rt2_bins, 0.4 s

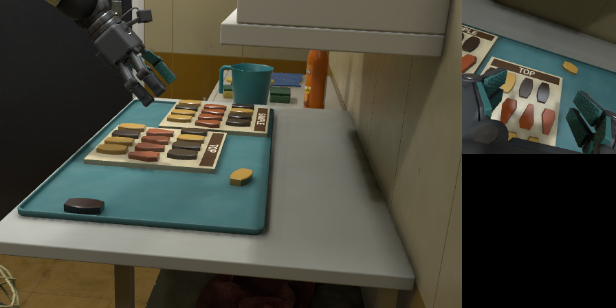R 730 -92 138, 68 11 -73, 15 -99 0, 102. Camera 1108 -1146 390, -20 93 -32, 97 23 5

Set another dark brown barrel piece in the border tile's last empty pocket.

0 81 145 145 127 136 127 5
